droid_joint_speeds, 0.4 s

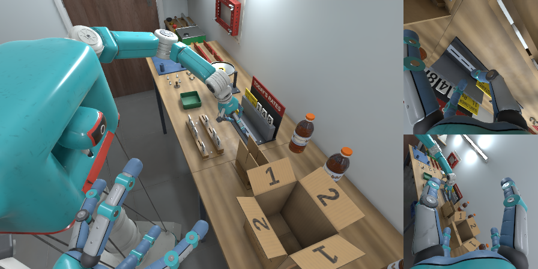R joints 21 46 30 130 -66 72 -106, 349 -258 521, 37 93 -7, 93 -36 2, 126, tips 0 -73 123, 72 0 123, 0 72 123, -72 0 123. L joints 51 57 -61 97 -128 73 -105, 534 330 129, 37 11 -92, -85 -36 -38, 15, tips 0 10 123, 96 0 108, 0 -18 123, -96 0 108. Torso joints 592. Base. Camera 425 -378 779, -3 69 -73, 100 3 -1

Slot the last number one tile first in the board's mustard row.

[0.00, 0.00, 0.00, 0.00, 0.00, 0.00, 0.00, 0.00, 0.000, 0.000, 0.000, 0.000, 0.000, 0.000, 0.000, 0.000, 0.000, 0.000, 0.000, 0.000, -0.30, 0.16, -0.06, 0.65, -0.29, 0.05, 0.48, 0.88, 0.000, 0.000, 0.000, 0.000, 0.000, 0.000, 0.000, 0.000, 0.000, 0.000, 0.000, 0.000, 0.000, 0.000, 0.000, 0.000]
